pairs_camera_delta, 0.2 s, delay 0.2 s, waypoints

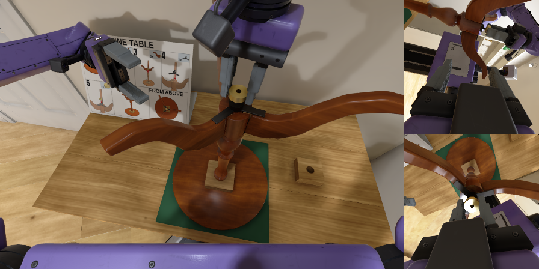R 59 -71 308, 0 54 84, 91 35 -22, 31. L -135 -109 395, 75 55 -36, 5 -60 -80, 80. Base. Head 0 58. Camera 639, 0 -53 -85

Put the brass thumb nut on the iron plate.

R: position x=+0 y=+4 z=+6 rotation rx=+1.0 ry=+0.0 rz=+0.2 grip=-31 | L: position x=+0 y=+0 z=+0 rotation rx=+0.0 ry=-0.2 rz=+0.2 | base forward=+0 left=+0 turn_left=+0.0
